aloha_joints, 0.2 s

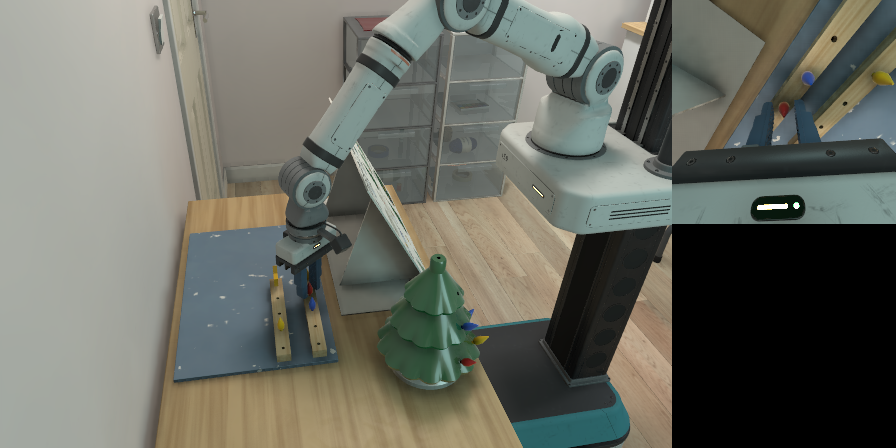R joints -19 59 82 0 39 70, 653 200 841, 0 0 -100, 77 63 0, 24. Torso joints 586. Base. Camera 732 964 1494, -14 -82 -56, -99 17 0
[-0.327, 1.033, 1.428, -0.005, 0.678, 1.215, 0.21, 0.586, 0.000, 0.000, 0.000]

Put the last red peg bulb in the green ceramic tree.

[-0.327, 1.034, 1.426, -0.005, 0.680, 1.215, 0.00, 0.586, 0.000, 0.000, 0.000]
